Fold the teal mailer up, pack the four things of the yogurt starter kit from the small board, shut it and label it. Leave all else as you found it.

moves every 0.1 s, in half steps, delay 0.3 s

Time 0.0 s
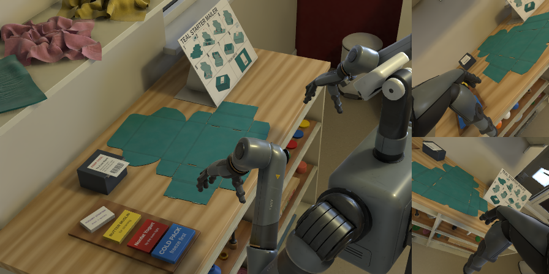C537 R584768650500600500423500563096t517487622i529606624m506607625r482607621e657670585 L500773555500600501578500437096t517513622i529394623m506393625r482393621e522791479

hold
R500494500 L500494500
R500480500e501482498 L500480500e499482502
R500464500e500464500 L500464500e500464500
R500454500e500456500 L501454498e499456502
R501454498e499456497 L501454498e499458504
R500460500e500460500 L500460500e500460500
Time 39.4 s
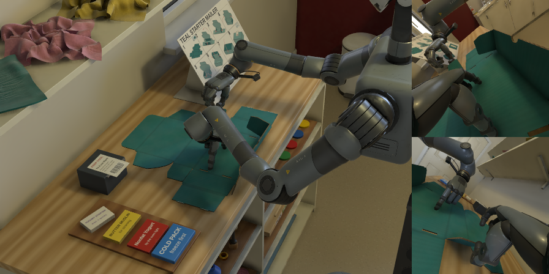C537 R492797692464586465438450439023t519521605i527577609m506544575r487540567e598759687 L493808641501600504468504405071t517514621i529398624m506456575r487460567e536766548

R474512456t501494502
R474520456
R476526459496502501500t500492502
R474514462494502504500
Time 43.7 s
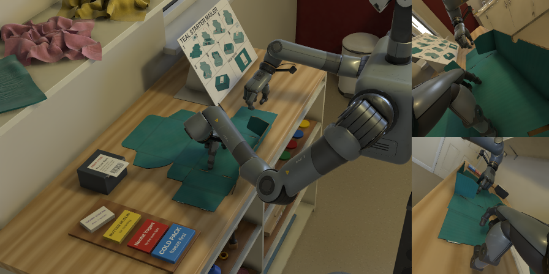C537 R533809708490599490429486431028t517516608i527577609m506544575r487540567e631765694 L493808641501600504468504405071t517514621i529397624m506456575r487460567e536766548

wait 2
R494506504
R494514504
R496520507
R494524504
R493524502
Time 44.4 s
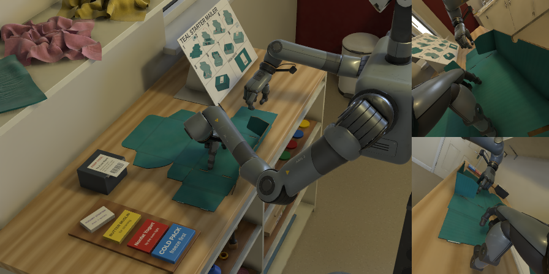C537 R533810708490599490429486431028t517516608i527577609m506544575r487540567e631765694 L493808641501600504468504405071t517514621i529398624m506456575r487460567e536766548

R492520499
R490514497
R491512495
R490510493
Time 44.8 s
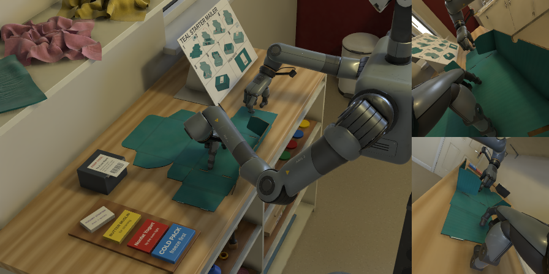C537 R533814707490599490429485431028t517516608i527577609m506544575r487540567e630766694 L493808641501600504468504405071t517514621i529398624m506456575r487460567e536766548

R490510491
R489508490t501499500
R488508492
R489510490t501500500
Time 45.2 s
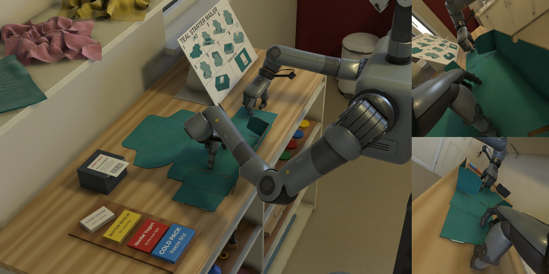C537 R532814705490599490429486431028t517516608i527577609m506544575r487540567e630766693 L493808641501600504468504405071t517514621i529398624m506456575r487460567e536766548

R489510490 L500542494
R489510490t502502500
hold
hold
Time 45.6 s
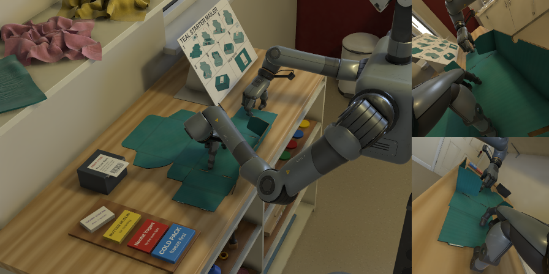C537 R532814705490599491429486431030t516514608i527577609m506544575r487540567e630766693 L493808641501600504468504405071t517515621i529398625m506456575r487460567e536766548

R490502491495498503500t503504499 L500542494
R490494491492498506500t502502500 Lt500489503
R492484491486496510500t502506499i500496499m500500499r500500499
R494474492483494513500t502510498i500492498m500500497r500500497
R494468492480492517500t502516496i499489496
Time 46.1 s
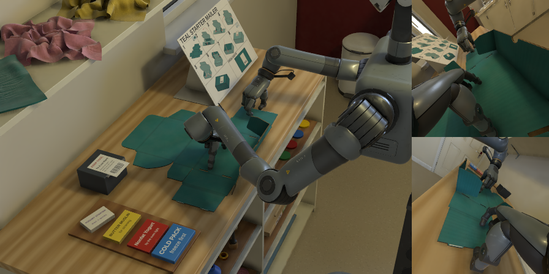C537 R532813705488599489430484430031t516513609i527577609m506544575r487540567e630766693 L493808641501600504468504405071t517515621i529398625m506456575r487460567e536766548

R494468487477488518500i499492497m500500497r500500497
R492472485478486516500i500496499m500500497r500500497 L500542494
R489476482481482515500t502508499i500503502m500500497r500500497 Lt500490503
R488480479481478513500t502502501i500507503m500500497r500500497
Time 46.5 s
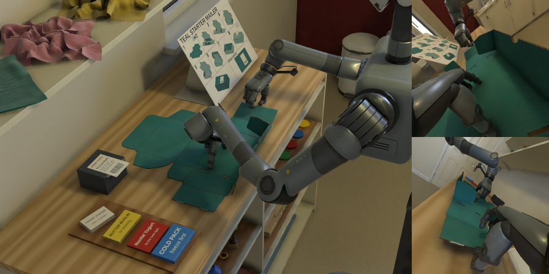C537 R532804703477593473439464429022t515517607i526566605m506544571r487541563e631766693 L493808641501600504468504405071t517515621i529398625m506456575r487460567e536766548

R488486477482478509500t502502501i500502502m500500497r500501498
R491500482488480505500t502505500i500497500m500500499r500501500 L500542494
R492512487496482501500
R490528484498486499500t502505500i500496499 L500542494t500490502
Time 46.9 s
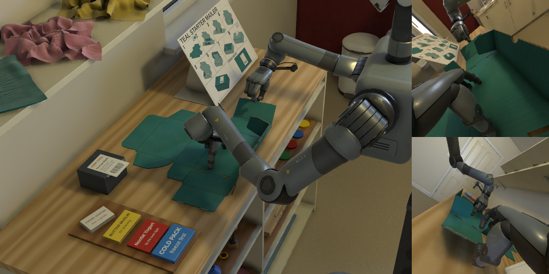C537 R531798700474587459454451426019t516521606i526569608m506544568r487541560e626765693 L493808641501600504468504405071t517515621i529398624m506456575r487460567e536766548

R488540479t502505501i500496499
R488542477497496497500i500496499m500500499r500500499
R488540479t502502505i500496499
R489538482t502500507i500496499m500500499 L501542496t500491502
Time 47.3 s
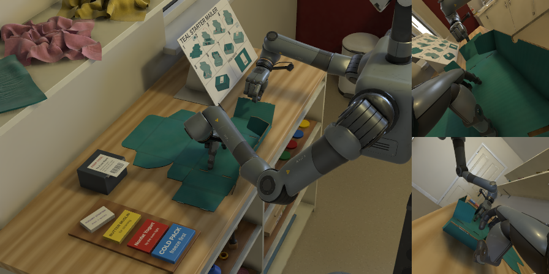C537 R531800699476587457460451423009t516529601i526565607m506544568r487542560e621764694 L493808641501600504468504405071t517514621i529398624m506456575r487460567e536766548

Rt501500506i500495499 L499542496t500492502
Rt500507499i499495499 L501542496
Rt500509498i499495499r500500499
Rt501510497i500495499m500500501
